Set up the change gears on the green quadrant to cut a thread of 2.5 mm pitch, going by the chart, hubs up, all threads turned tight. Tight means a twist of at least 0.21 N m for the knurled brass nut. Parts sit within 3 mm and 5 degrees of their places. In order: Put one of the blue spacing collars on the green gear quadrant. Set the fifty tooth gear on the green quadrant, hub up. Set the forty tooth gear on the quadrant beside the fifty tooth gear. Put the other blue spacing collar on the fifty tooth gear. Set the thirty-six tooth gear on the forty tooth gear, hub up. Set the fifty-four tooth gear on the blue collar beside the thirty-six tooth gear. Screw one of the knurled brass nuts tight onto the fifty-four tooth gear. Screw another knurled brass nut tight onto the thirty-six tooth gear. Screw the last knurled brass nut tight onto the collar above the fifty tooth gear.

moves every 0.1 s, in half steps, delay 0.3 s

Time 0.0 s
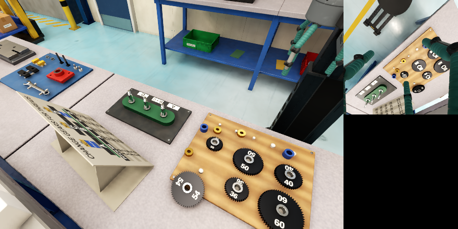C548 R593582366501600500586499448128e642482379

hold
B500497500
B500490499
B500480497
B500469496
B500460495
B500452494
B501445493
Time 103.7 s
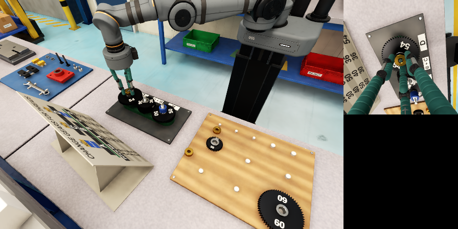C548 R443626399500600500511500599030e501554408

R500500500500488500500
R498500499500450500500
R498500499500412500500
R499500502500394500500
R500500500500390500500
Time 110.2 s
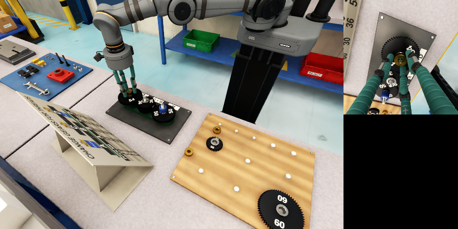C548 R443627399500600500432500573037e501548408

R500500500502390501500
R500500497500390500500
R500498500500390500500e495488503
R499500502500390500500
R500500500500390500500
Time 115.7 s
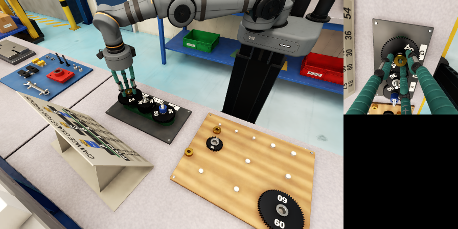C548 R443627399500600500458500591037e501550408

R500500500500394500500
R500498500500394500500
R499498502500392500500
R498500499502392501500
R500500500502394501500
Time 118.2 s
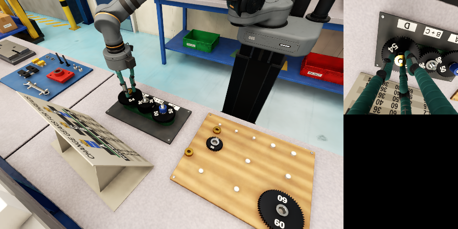C548 R443627399500600500591500542031e495532414

R499500502499604502500
R499500502499602502500
R500500500499602502500
R500500500499602502500
R499500502500602500500
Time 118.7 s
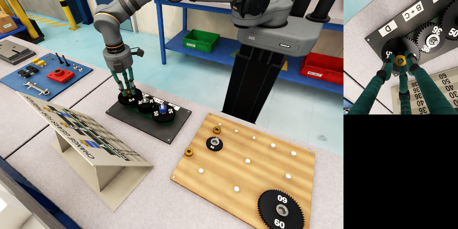C548 R443627399500600500591500458030e497534412

R499500502500602500500e506520492
R499500502499604502500
R500500500499602502500
R499500502499602502500
R499500502500604500500
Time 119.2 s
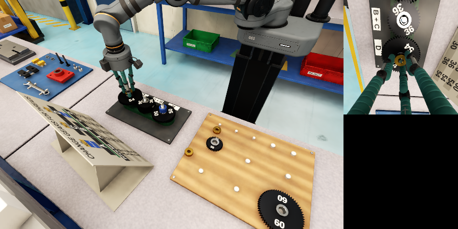C548 R443627399500600500518500402030e498537410

R499500502500602500500
R499500502500602500500
R500500500499602502500
R500500500499602502500e507520495
R500500500500602500500
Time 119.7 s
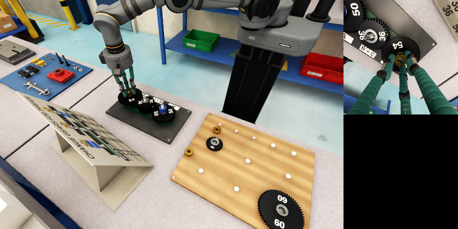C548 R443627399500600500429500429030e499541409

R499500502500602500500
R499500502500602500500
R500500500500602500500
R500500500499602502500
R500500500499596502500e503524497
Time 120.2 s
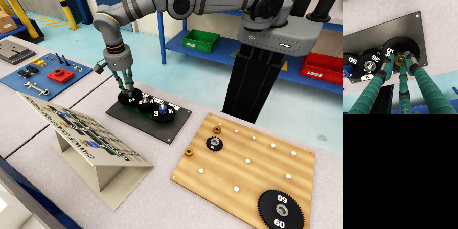C548 R443627399500600500402500518030e500545408

R500500500500560500500
R499500502500522500500
hold
hold
R500500500500546500500
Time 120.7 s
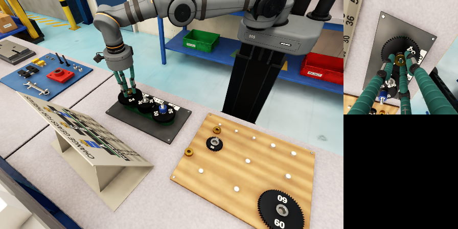C548 R443627399500600500447500585030e501550408

R502500501500584500500
R502500501500562500500
R499500502500524500500
hold
hold
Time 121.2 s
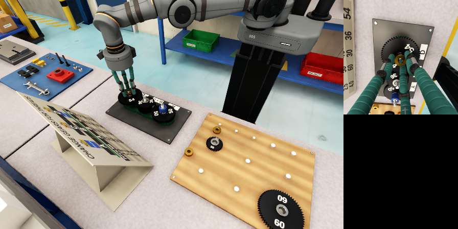C548 R443627399500600500477500597031e501552408

R502500501500502500512
hold
hold
hold
R500500497
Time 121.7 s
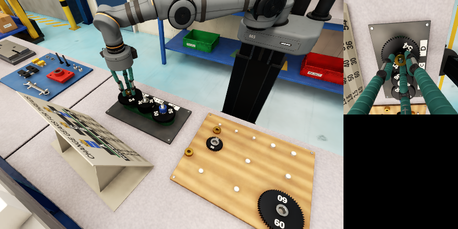C548 R443627399500600500487500599031e501552408

hold
hold
hold
R505480497500474500508
R515460492500446500500
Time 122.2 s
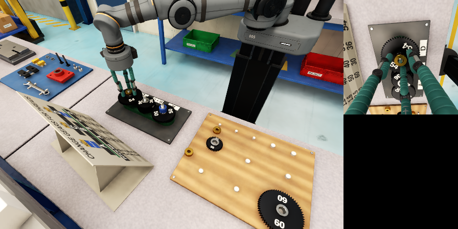C548 R443627399500600500487500599042e501552408

R541456479500424500500
R570468470501408498500
R586482460503400500500
R593494458503398500500e591466464
R594500459503400500500
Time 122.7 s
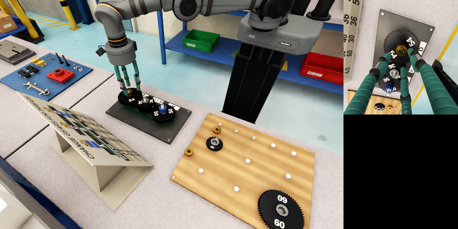C548 R449620397500600499446501584050e505545406

R594502459501400498500
R594502456503398497500
R593502458504398498500
R591500457503400500500
R594500456501400498500e569472483
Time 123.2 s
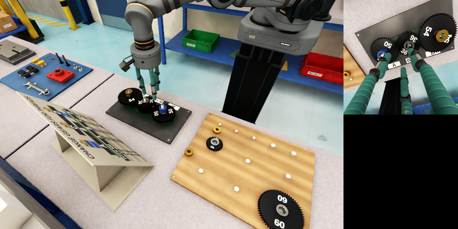C548 R474619385499600499400499506050e529535397

R593500458503400497500e571476484
R593504458503398497500
R590506458501400498500
R590506458501400498500
R589510460501400498500
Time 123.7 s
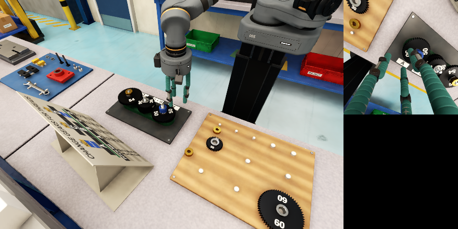C548 R499619374499600500438499422050e550526392

R586516460501400498500
R581526463501400498500e550498487
R577536465501400498500e543512486
R567548470501400498500
R552558476500404500500
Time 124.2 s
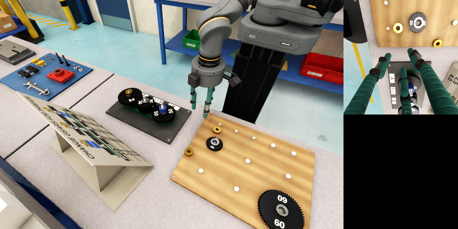C548 R523622363499600500528500404050e566520389

R530558486500418500500
R514544493500436500500
R503524500500464500500
hold
hold
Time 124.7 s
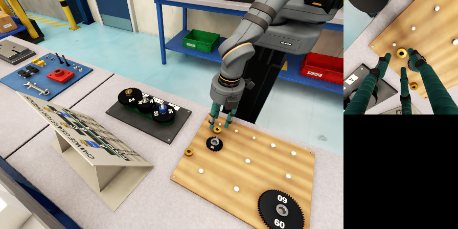C548 R536636357500600500591500458050e573525384

hold
R501512498500500500500
R500522497
R500526497
R501526498
R500522500e497520497
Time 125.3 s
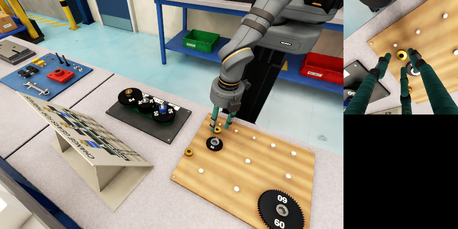C548 R536639357500600500595500468050e573527384

R500518500e498518499
R500510500e498510499
Re498502499
hold
R500500500500500500472
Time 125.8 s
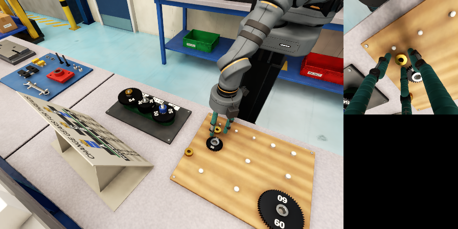C548 R537645357500600500595500467050e572532382

hold
hold
hold
hold
hold
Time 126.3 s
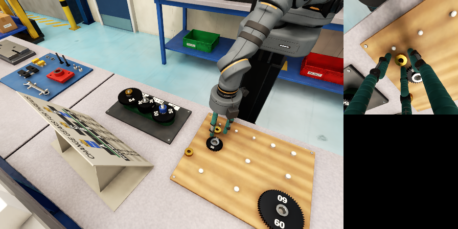C548 R536646357500600500595500467047e571533382

hold
hold
R500500500500500500490
hold
hold
hold
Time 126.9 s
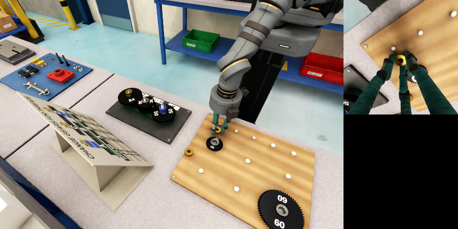C548 R536646357500600500595500467030e571533382

hold
R500476500500490500500
R499452502500478500500
R493430502500470500500
R485420506501464498500
R466420513501460498500
R448430521501460498500e480470517
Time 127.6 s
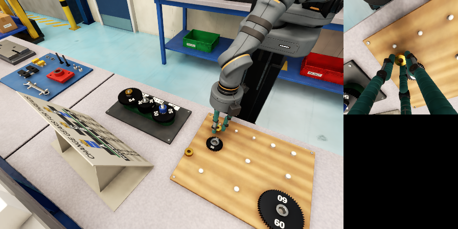C548 R536641357499600500597500475030e572529383

R429446529501460498500
R415462536502460501500
R408480538500460500500
R404490539500460500500
R403498541500460500500
